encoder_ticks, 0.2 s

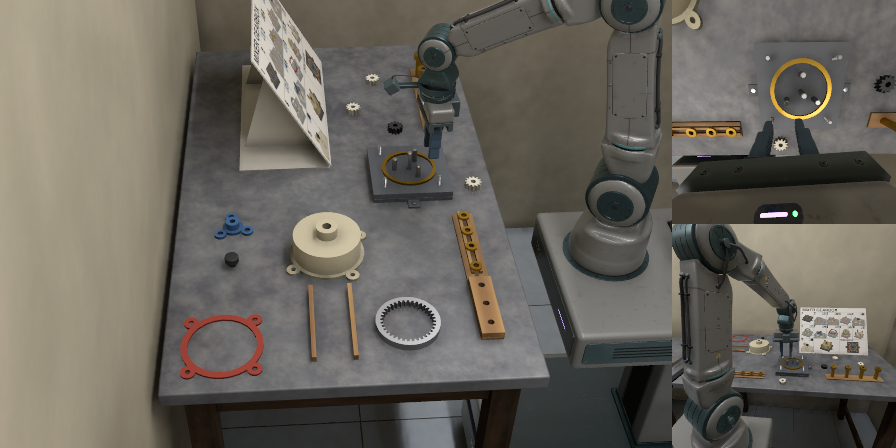R joints 29 3 3 121 0 56 -31, 392 -163 99, 1 0 -100, 8 -100 0, 31. Torso joints 410. Base. Camera 657 1277 1161, -4 -75 -66, -100 5 0
2376,2082,2079,3426,2047,2680,1697,31,410,0,0,2048

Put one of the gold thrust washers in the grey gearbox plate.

2337,2026,2109,3503,2052,2665,1820,31,409,0,0,2048
